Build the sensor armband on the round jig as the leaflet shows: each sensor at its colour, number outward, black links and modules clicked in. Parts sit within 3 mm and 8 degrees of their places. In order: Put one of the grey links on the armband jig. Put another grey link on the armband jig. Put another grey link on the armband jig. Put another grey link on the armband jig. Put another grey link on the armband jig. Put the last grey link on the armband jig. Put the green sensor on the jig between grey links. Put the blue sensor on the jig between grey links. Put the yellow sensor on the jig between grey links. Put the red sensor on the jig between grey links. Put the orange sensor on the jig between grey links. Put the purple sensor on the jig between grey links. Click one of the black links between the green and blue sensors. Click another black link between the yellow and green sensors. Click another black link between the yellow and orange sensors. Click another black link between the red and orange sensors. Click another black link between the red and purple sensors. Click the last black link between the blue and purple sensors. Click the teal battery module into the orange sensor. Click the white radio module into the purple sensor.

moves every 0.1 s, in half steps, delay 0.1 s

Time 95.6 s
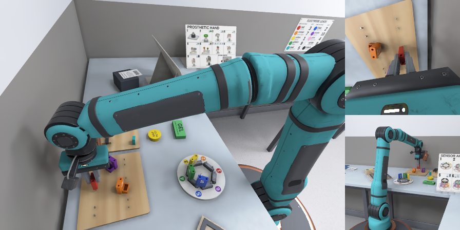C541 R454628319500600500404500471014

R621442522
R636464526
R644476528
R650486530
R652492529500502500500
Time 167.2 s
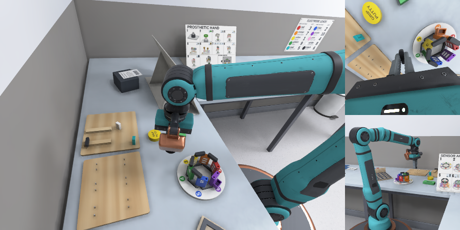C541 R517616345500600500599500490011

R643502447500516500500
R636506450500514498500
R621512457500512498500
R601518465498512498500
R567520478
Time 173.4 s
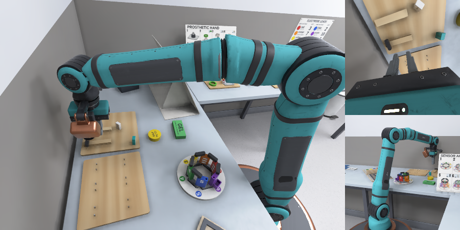C541 R439622359501600500598499522021

R448550513
R476536506
R494520500
hold
R502502499
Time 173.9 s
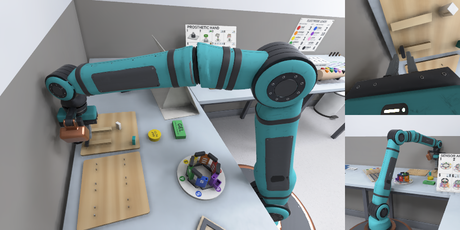C541 R431630361500600500597500525021

hold
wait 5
R504496499
hold
hold
R502512499
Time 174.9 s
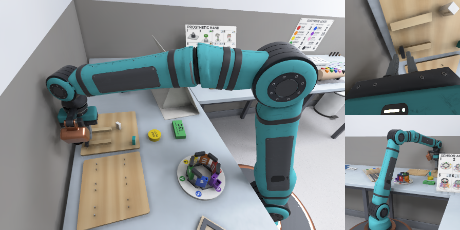C541 R432630360500600500597500525021

R502526499
R502534499
R502530499
R502518500
hold
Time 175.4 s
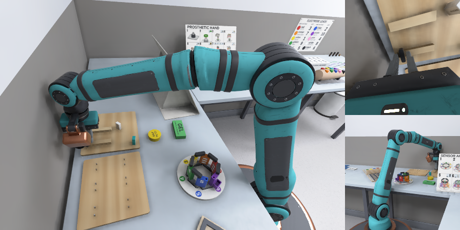C541 R432636360500600500597500525021

hold
R502498499500500500479
hold
hold
hold
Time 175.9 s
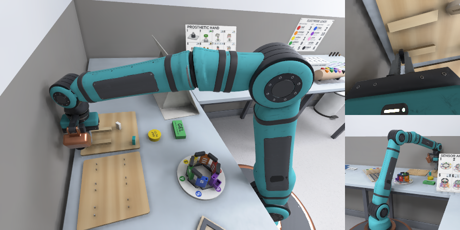C541 R432637360500600500597500525011

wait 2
R502492499
R502472499
R506444500
R518412494502506500500
R538392489502514500500
R572402477500528500500
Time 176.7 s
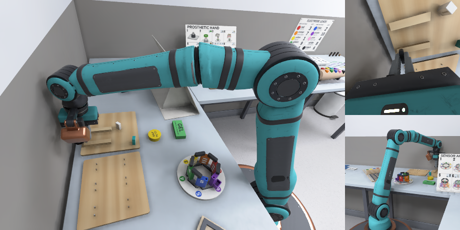C541 R433628360500600500597500523011

R604424466500540500500
R632456457500552500500
R647478451500556500500
R652492450500558498500
R654498451498560498500
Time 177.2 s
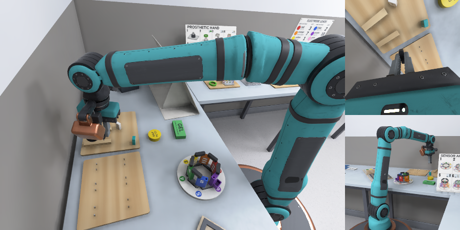C541 R456616352499600501600501491011

R655498452498560498500
R655498449498560500500
R656496450500560500500
R655498450500560500500
R655498450499560498500
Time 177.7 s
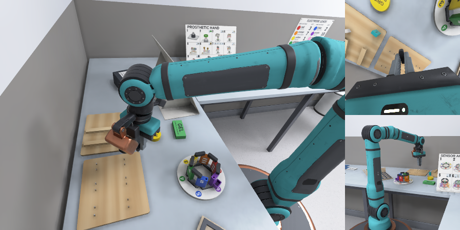C541 R488616342500600500586500449011

R654498450499560498500
R653496449499560498500
R653496450500560500500
R652498451500558500500
R650500453500558500500
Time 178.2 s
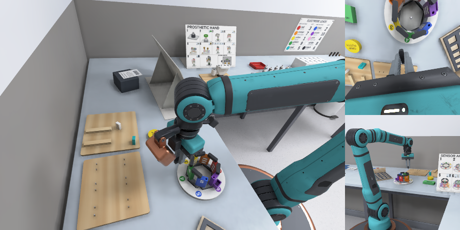C541 R521616332500600500556500417011

R631508459498550499500
R604518468498540499500
R562524480498524499500
R531524490
R509518497
